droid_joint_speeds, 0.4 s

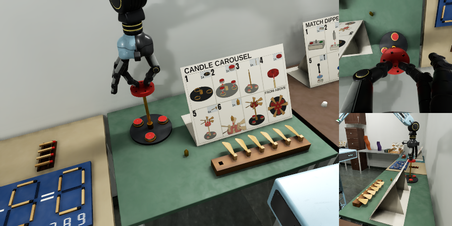R joints -33 40 1 89 2 49 -54, 682 421 244, 1 5 -100, 7 100 5, 13, tips 0 -20 175, 30 95 177, 0 16 177, -30 94 176. Torso joints 576. Camera -7 419 653, 76 -9 -64, -20 -97 -10

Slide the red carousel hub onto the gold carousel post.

[0.00, 0.03, 0.00, 0.01, 0.00, -0.03, 0.00, 1.00, 0.000, 0.000, 0.000, 0.000, 0.000, 0.000, 0.000, 0.000, 0.000, 0.000, 0.000, 0.000, 0.000]
